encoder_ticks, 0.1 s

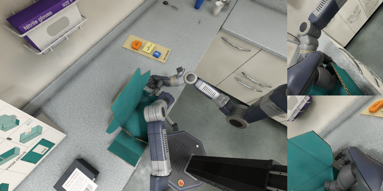R joints 17 3 -12 89 60 -46 24, 538 -85 72, 26 92 -28, 92 -33 -21, 45, tips 17 5 124, 15 88 126, 6 43 74, -10 41 66, -22 39 59. L joints 18 38 -68 84 65 -66 -58, 414 -84 32, 13 -13 -98, 20 98 -10, 2, tips 18 -40 121, 20 -59 124, 8 -56 124, -12 -53 120, -27 -57 110. Torso joints 670. Base. Camera 410 200 694, 18 -37 -91, -83 -55 6
2244,2082,1917,3060,2725,1527,2319,45,17,5,124,15,88,126,6,43,74,-10,41,66,-22,39,59,2256,2476,1278,3000,2783,1300,1384,2,18,-40,121,20,-59,124,8,-56,124,-12,-53,120,-27,-57,110,670,0,0,2048

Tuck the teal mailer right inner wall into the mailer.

2244,2082,1917,3059,2728,1527,2314,53,13,-2,124,15,90,126,6,43,75,-10,41,66,-21,39,60,2256,2475,1279,2998,2783,1302,1382,0,19,-70,105,20,-38,114,5,-41,116,-12,-50,119,-28,-57,110,670,0,0,2048
